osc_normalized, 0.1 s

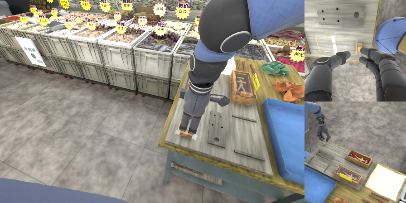R 472 105 112, 16 4 -99, -97 -19 -16, 26, tips 0 -25 177, 15 24 178, -15 23 178. Base. Camera 123 43 521, 61 40 -69, 55 -84 0

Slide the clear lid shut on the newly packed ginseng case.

[0.001, 0.000, -0.019, 0.004, -0.009, 0.013, 0.66, 0.000, 0.000, 0.000, 0.000, 0.000, 0.000, 0.000, 0.000, 0.000, 0.000, 0.000, 0.000]
